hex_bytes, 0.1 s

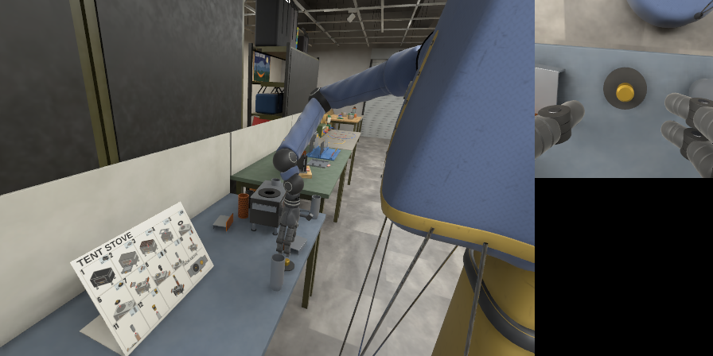R 113 608 902, 0 100 0, -38 0 -93, 79, tips 0 -51 177, 15 50 178, -15 50 178. Base. Camera 721, 2 34 94, 100 -5 0

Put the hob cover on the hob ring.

8037FE85E8008008009B38008418008007BD8008007BD800800800800
